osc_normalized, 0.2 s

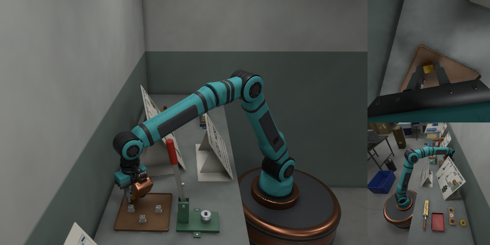R 773 447 26, 0 0 -100, -81 -59 0, 33. Base. Camera 599 1356 795, -2 -89 -45, -100 3 -1

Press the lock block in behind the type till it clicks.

[-0.001, 0.001, 0.001, 0.006, -0.009, 0.000, 0.71, 0.000, 0.000, 0.000]
